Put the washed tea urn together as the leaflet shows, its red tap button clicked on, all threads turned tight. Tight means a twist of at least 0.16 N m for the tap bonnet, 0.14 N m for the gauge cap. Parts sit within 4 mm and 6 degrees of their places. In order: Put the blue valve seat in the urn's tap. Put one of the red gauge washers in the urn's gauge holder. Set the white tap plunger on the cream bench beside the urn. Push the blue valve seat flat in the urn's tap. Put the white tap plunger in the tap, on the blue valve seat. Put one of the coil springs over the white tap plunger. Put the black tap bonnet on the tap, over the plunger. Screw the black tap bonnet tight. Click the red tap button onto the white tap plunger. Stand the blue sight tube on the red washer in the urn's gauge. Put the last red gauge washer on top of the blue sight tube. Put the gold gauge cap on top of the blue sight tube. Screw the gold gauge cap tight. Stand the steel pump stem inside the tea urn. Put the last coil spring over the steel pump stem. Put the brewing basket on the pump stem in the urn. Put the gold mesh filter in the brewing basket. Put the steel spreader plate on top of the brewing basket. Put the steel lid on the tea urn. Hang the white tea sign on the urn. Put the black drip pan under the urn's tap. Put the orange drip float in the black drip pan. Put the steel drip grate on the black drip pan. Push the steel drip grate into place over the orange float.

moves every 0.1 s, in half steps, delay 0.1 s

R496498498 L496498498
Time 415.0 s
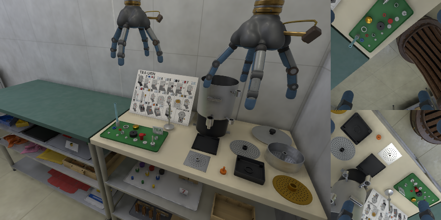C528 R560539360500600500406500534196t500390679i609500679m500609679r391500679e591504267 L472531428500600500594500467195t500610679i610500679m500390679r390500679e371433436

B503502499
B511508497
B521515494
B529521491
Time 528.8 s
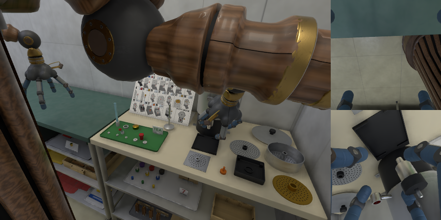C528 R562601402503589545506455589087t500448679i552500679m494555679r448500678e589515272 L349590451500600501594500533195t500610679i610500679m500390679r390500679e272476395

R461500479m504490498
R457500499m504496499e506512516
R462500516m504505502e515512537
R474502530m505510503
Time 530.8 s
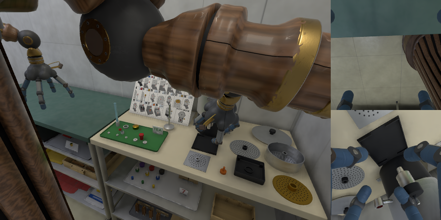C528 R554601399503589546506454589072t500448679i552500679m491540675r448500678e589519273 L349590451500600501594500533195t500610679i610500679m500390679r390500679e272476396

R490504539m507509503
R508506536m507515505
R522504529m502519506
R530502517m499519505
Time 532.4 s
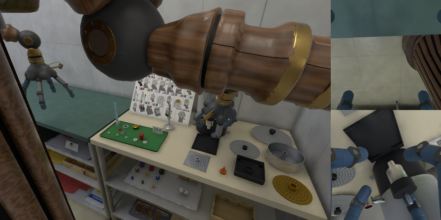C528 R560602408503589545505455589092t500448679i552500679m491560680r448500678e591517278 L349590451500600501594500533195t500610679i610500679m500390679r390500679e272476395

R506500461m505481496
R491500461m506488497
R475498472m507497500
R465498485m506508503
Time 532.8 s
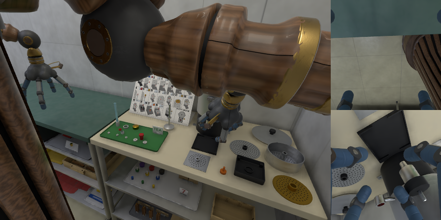C528 R560602400503589545506455589072t500448679i552500679m495540675r448500678e588517271 L349590451500600501594500533195t500610679i610500679m500390679r390500679e272476396

R461500500m504512503
R462502516m504513503
R471502531m505516504
R484502541m504518504
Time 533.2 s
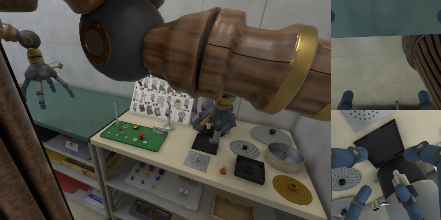C528 R552602401503589546506454589074t500448679i552500679m500542676r448500678e589521275 L349590451500600501594500533195t500610679i610500679m500390679r390500679e272477396

R503500545m500518504e520502554
R518500538m497513503e516492544
R526500516
R524498495m497496499
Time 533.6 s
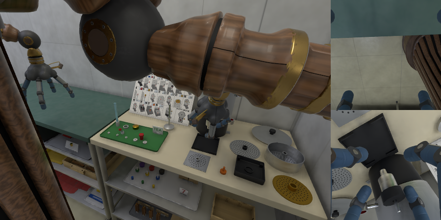C528 R553602410503589545505455589092t500448679i552500679m502560680r448500678e592521284 L349591451500600501594500533195t500610679i610500679m500390679r390500679e272477396

R522496490m498492498
R517498492m497489498
R517500490m495486497
R521500487m494484497
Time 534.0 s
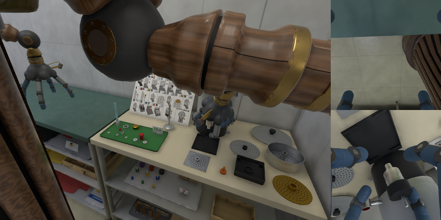C528 R557602409502589545505455589096t500448679i552500679m504563681r448500678e592519281 L349590451500600501594500533195t500610679i610500679m500390679r390500679e272476395

R522498483m493481496
R519498480m494478495
R512498483m497476494
Rm501478495
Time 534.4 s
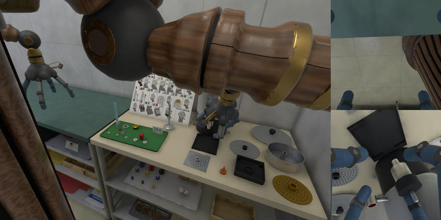C528 R561602407503589545506455589089t500448679i552500679m493557679r448500678e591518277 L349590451500600501594500533195t500610679i610500679m500390679r390500679e272476395

R495500496m502484496
Rm507490498
Rm509495499
Rm510498500
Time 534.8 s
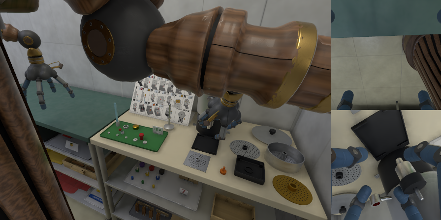C528 R562602406503589545506455589074t500448679i552500679m491542676r448500678e591518277 L349590451500600501594500533195t500610679i610500679m500390679r390500679e272476396

R495500491m511500501
R492500477m512502501
R486500468500496500500m509503501
R473500467m510503501
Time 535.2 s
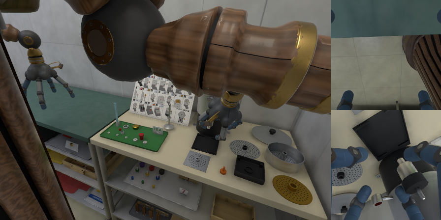C528 R562602403503589545507455589077t500448679i552500679m495545677r448500678e589517273 L349590451500600501594500533195t500610679i610500679m500390679r390500679e272476395

R460500476m511504501
R451500492m512506501e504510506
R449500508m513507502e512514529
R454500526m514510503e519518547
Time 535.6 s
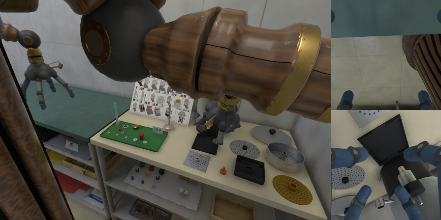C528 R555602399503589546507454588075t500448679i552500679m495542676r448500678e588520271 L350590451500600501594500533195t500610679i610500679m500390679r390500679e272476396

R471502538m510512503e522518555
R489502541m500506501e520512554
R507498535m495501500e516502539
R523498518m492499500e508490517
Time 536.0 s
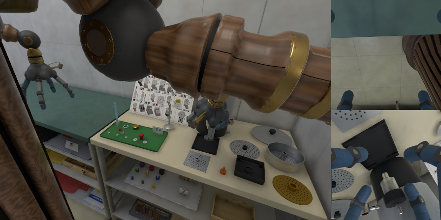C528 R550602408502589545505455589086t500448679i552500679m507554679r448500678e592523283 L349590451500600501594500533195t500610679i610500679m500390679r390500679e272476396

R529498504m494498500e503486499
R526498496e498492488
R523498492m495496499e497494488
R524500491e497490486
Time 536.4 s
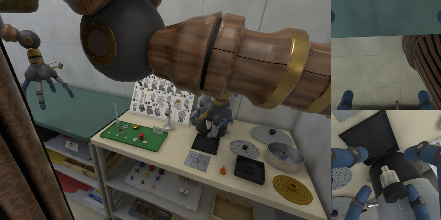C528 R555602409502589545504455589089t500448679i552500679m509556680r448500678e592521282 L349590451500600501594500533195t500610679i610500679m500390679r390500679e272476395

R525502487m491493498e495494482
R527500483m487491498e493494475
R527500483m483488498e494492478
R522500485m480485497e496494485
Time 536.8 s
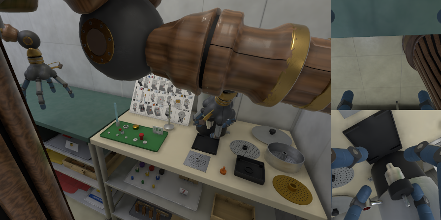C528 R557602408501589545503455589094t500448679i552500679m517562679r448500678e591519279 L349591451500600501594500533195t500610679i610500679m500390679r390500679e272476395

Rm477482497
Rm475479496
Rm473477495
R504498495t500504500i496500500m478492498r503500500
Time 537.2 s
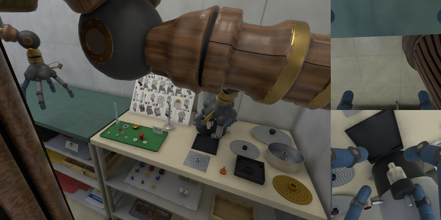C528 R558602408501589545502455589095t500448679i552500679m516563680r448500678e591518280 L349591451500600501594500533195t500610679i610500679m500390679r390500679e272476396

R474498515t500510500i490500500m482495499r509500500
R462498527501502498500t500512500i488500500m487497499r511500500
R479494524498486490500t500510500i489500500m495500500r511500500
R499488517494472484500t500507498i489500497m500486498r510500497
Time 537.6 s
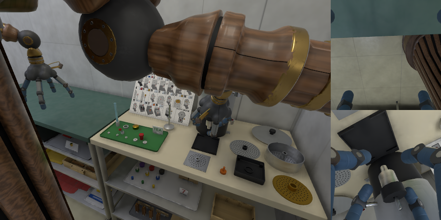C528 R553602412503590544500456590080t500458679i542500679m500558679r457500679e594520288 L350590451500600501594500533195t500610679i610500679m500390679r390500679e272476396

R509484510493468482500t500521490i470500485m500462488r530500486e516440539
R508484508493466482500t500501500i500500501m500498500r499501500e513434540
R506482511493464480500t500496503m500504503r496504502
R503478512494464478500t500498502i500500502m500494500r510508497
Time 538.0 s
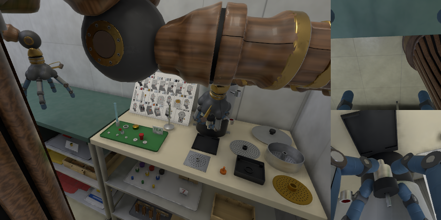C528 R555600414505592540471463588052t500470675i526500674m500541676r464492677e597506297 L350590451500600501594500533195t500610679i610500679m500390679r390500679e272477395

R503480512493464480500t500519490i472500484m500465485r534506482
R505488509494470484500t500530482i457500471m500453474r546502471
R500492504497484492500t500492503i514500505m500504504r496503502
Rt500489505i518499507m500511508r494504503
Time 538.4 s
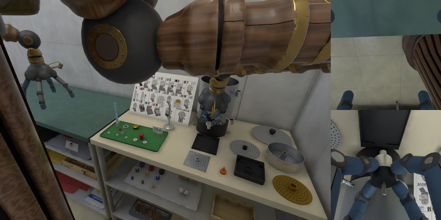C528 R556598416508593536447473580038t500471675i523500672m500528672r467497676e597498304 L349590451500600501594500533195t500610679i610500679m500390679r390500679e272477395

Rt500488505i521500508m501513509r493504503
R498498499501500498500i512500504m500507504
Rt500501500i501500501m500501500r498500501
R501500498t500503499i496500499m500498498
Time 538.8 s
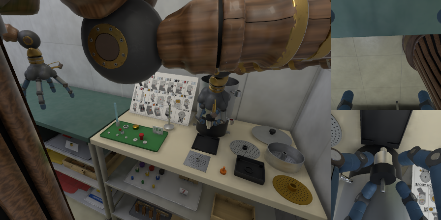C528 R556596417508593537446473580062t500459680i542500680m500540681r461500679e598497305 L349590451500600501594500533195t500610679i610500679m500390679r390500679e272477395

Rt500507499i492500499m500492499r505500500
R506498496500502500500t500507499i492500499r507500499
R507498494i493500499r507500499
Rt500505500i494500500m500494500r507500500
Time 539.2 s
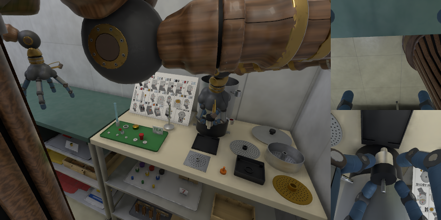C528 R557596417509593537447473580048t500466679i534500679m500533679r466500679e597497304 L349590451500600501594500533195t500610679i610500679m500390679r390500679e272477395

Rt500505500i495500500m500494499r505500500
Ri495500500m500494499r505500500
Rt500502499i496500498m500496498r504500498
Rt500510495i484500492m500484492r516500492
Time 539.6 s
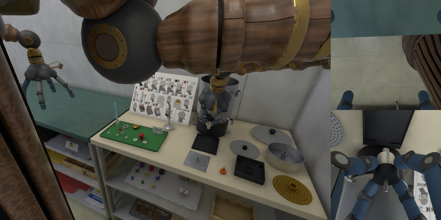C528 R557596416509593537447473580041t500469679i531500680m500530680r470500680e597497303 L349590451500600501594500533195t500610679i610500679m500390679r390500679e272477395

Rt500518490i473500485m500473485r527500485
Rt500522488i468500481m500468481r532500481
R501498498r531500482
hold
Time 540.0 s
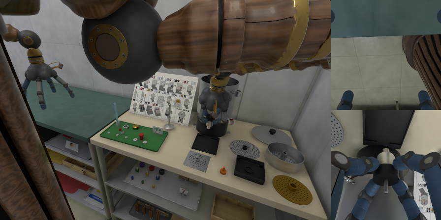C528 R557597417509593536447474580037t500471678i529500678m500528678r472500678e597497304 L349590451500600501594500533195t500610679i610500679m500390679r390500679e272477395

Ri469500483
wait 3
R499496497
hold
hold
R498496499502508501500
R498496499502516501500
R498496499501520498500
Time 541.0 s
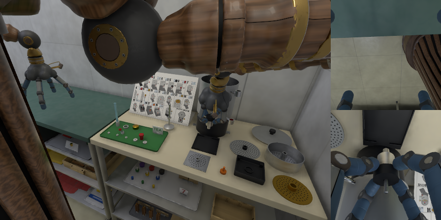C528 R557597417510593536450474582037t500471678i529499678m501528678r472500678e598498305 L349590451500600501594500533195t500610679i610500679m500390679r390500679e272477395

R496496498501520498500i469502483m498469482
R496496498503520499500
R496496498503520499500
R498496499502520501500
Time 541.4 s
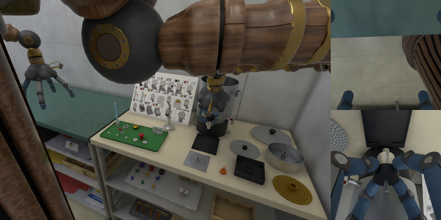C528 R557597417515593534462474589037t500471678i529499678m501528678r472501678e598501308 L349590451500600501594500533195t500610679i610500679m500390679r390500679e272477395

R498496499502522501500
R496496498501522498500e504506521
R496496498501518498500i469504483m497469482r530498482
R498496499503512499500
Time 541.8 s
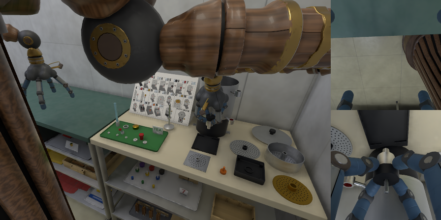C528 R557597417520593531476474593037t500471678i530498678m502528678r472501678e599503311 L349590451500600501594500533195t500610679i610500679m500390679r390500679e272476395

hold
R499498497500498500500i469506482m495469482r530495482
hold
hold
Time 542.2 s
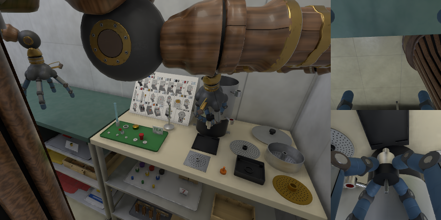C528 R557597417519593530476475594037t500471678i530498678m502528678r472501678e599503311 L349590451500600501594500533195t500610679i610500679m500390679r390500679e272476395

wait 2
Rt500515493i477504489m496478489r522496489
Rt500504498i493501497m499493497r507499497
Rt500499500i501500500m500501500r499500500
Rt500499500i501500500m500501500
Rt500499500i501501500m500502500r498500500
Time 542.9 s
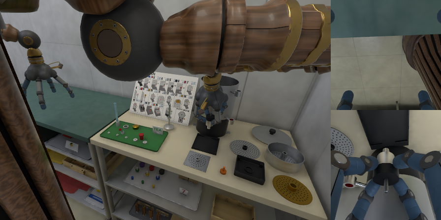C528 R557596417520593530476474594042t500469679i531498679m502530679r470501679e599503311 L349590451500600501594500533195t500610679i610500679m500390679r390500679e272476395

Rt500498499i502501499m500502499r498500499
Rt500495499i505501499m499506499r495499499
Rt500495500i505501500r494499500
Rt500497501i503501501m498505501r496499501
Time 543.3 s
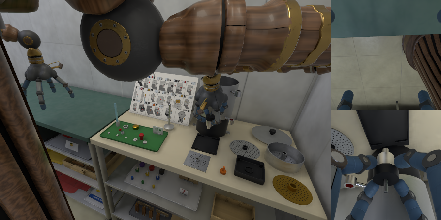C528 R557597417520593530477474594050t500464678i535499678m502534678r466501678e599503311 L349590451500600501594500533195t500610679i610500679m500390679r390500679e272476395

hold
Rm499501501
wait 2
R495478491t500504500i497500500m500496500r505500500
R487456486t500505500i495500500m500494500r506500500
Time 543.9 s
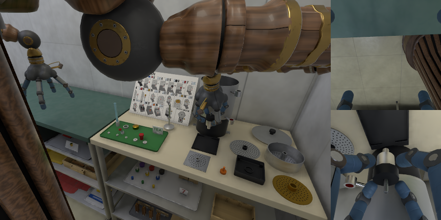C528 R557596416520593530477474594053t500464679i536500679m500537679r464500679e598502311 L349590451500600501594500533195t500610679i610500679m500390679r390500679e272476395

R472452490495500502500t500505500r506500500
R456462501490500502500t500502500i498500500m500498500r502500499
R435484514488500503500t500510496i486500494m500485494r516500493e502482581
R418504519486500507500t500502500i498500500m500498500r501500500e497496603
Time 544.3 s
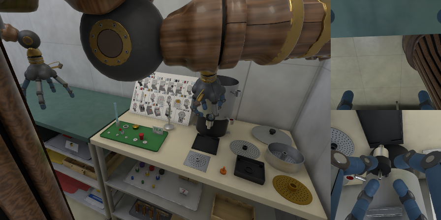C528 R549587415519595526477478595043t500469679i532500679m500531679r470500679e598496320 L349590451500600501594500533195t500610679i610500679m500390679r390500679e272476396

R409520515488500508500t500507497i490500495m500489495r511500495
R406530510491500507500t500497502i504500503m500505503r493500503
R406536505491500507500m500504502
R407538504491500507500t500496502e476542601
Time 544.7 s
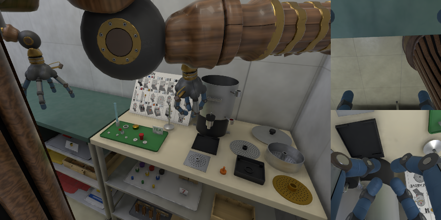C528 R529592419514597518479485597031t500474678i525500677m500524677r476500677e596503343 L349590451500600501594500533195t500610679i610500679m500390679r390500679e272476396

R408538506491500507500e471542598
R410538507492500508500e468542591
R410540507492500508500e462544588
R408538506492500508500
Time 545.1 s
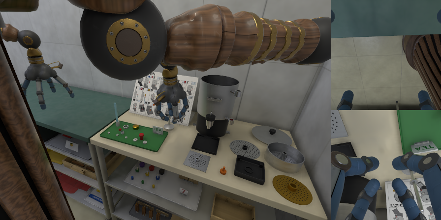C528 R508602421509599511479491597038t500471679i529500679m500528679r471500679e589512364 L349590451500600501594500533195t500610679i610500679m500390679r390500679e272476395

R408536506492500508500
R411538505492500508500
R413538506492500508500e448546569
R417536506492500508500e447544562
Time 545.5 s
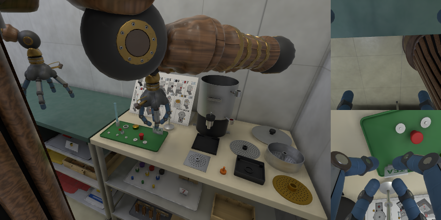C528 R487610422504600504480497598038t500471679i529500679m500529679r471500679e577524381 L349590451500600501594500533195t500610679i610500679m500390679r390500679e272476395

R433528504495502507500e459534545
R454520502496500505500
R477510499498500504500
hold
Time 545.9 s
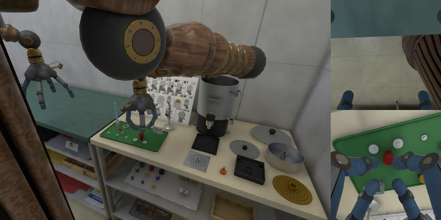C528 R474616423501600499481501598038t500471679i529500679m500529679r471500679e570529389 L349590451500600501594500533195t500610679i610500679m500390679r390500679e272476395

hold
hold
hold
R501520498
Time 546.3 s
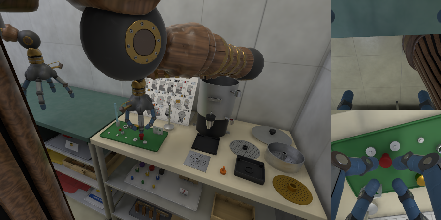C528 R474616423500600500481500598038t500471679i529500679m500529679r471500679e570529389 L349590451500600501594500533195t500610679i610500679m500390679r390500679e272476395

R502544496500498500500
R502550496
R503542497
R502524496502500501500
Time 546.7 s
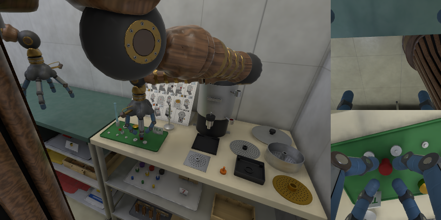C528 R474625423500600499480501598038t500471679i529500679m500529679r471500679e569535388 L349590451500600501594500533195t500610679i610500679m500390679r390500679e272476395

hold
hold
Rt500503500i497500500m500497500r503500500
Rt500505500i495500500m500495500r505500500
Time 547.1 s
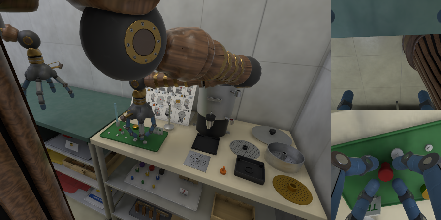C528 R474627423500600500480500598038t500471679i528500679m500528679r471500679e569536387 L349590451500600501594500533195t500610679i610500679m500390679r390500679e272476395

Rt500505500i495500500m500495500
Rt500505500i494500500m500495500r505500500
Rt500505500i494500500m500495500r505500500
Rt500505500i494500500m500494500r505500500
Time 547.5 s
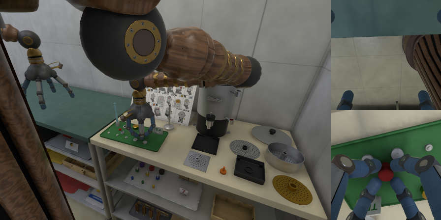C528 R474627423500600500480500598025t500478679i522500679m500523679r477500679e570536387 L349590451500600501594500533195t500610679i610500679m500390679r390500679e272476395

Rt500505500i494500500m500494500r506500500
Rt500501499i498500499m500498499r501500499
Rt500509495i486500492m500486492r514500493
Rt500518489i474500483m500474483r526500484
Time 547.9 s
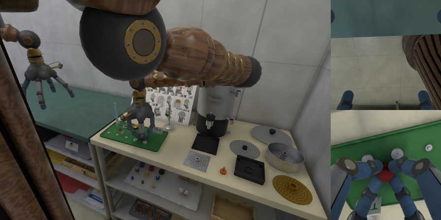C528 R474627423500600500480500598021t500480679i519499679m500520679r479500679e570536387 L349590451500600501594500533195t500610679i610500679m500390679r390500679e272476395

Rt500524485i466501476m500466476r534500477
hold
Rt500522486r532499478
Rm499468478
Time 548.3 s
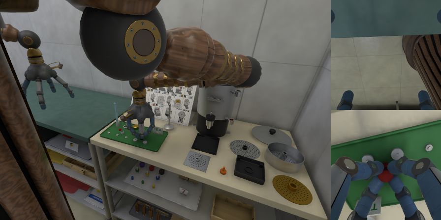C528 R474627423500600500480500598018t500481678i518499678m501519678r481501678e570536387 L349590451500600501594500533195t500610679i610500679m500390679r390500679e272476395

hold
hold
hold
R501500498
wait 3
R503476497e503482503
R511450496e511466500
R530438496500498500500e527458483
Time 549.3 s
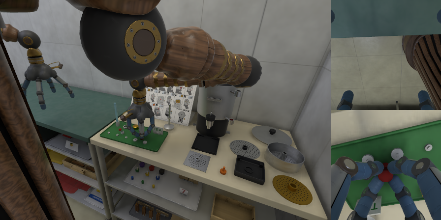C528 R474624423500600500480500598018t500481678i518499678m501519678r481501678e571532387 L349590451500600501594500533195t500610679i610500679m500390679r390500679e272476395

R553438494502496501500e543454462
R576444491503496499500e552450444
R590450489501496498500e555448432
R594450490501494498500e554446425
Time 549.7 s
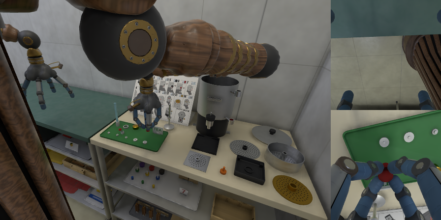C528 R487611422500600502477498597018t500481678i518499678m501519678r481501678e582521375 L349590451500600501594500533195t500610679i610500679m500390679r390500679e272476395

R591448491503494499500e547450422
R591448491503494499500e541450420
R591450491501494498500m498468478r532498478e537450420
R594448490502496496500e532450420
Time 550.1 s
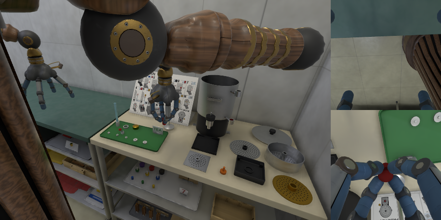C528 R508599421501600504473497596018t500481678i518499678m501519678r481501678e592510356 L349590451500600501594500533195t500610679i610500679m500390679r390500679e272476395

R594448490503496497500e525454417
R591448491503494499500e520456419
R591446491501494498500
R591446491502496496500
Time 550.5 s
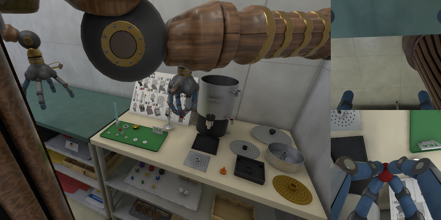C528 R528587419502600505469495595018t500481678i518500678m500519678r481500678e597499337 L349590451500600501594500533195t500610679i610500679m500390679r390500679e272476395

R589448490503496497500
R586446491503496499500
R582450492501496498500e500468444
R567466492502496496500
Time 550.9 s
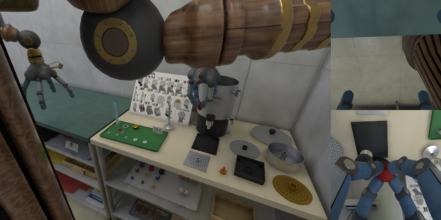C528 R548576417502600507465494594018t500481678i518500678m500519678r481500678e598493321 L349590451500600501594500533195t500610679i610500679m500390679r390500679e272476395

R548486495
R528514497501498498500
R512530498
R502522496
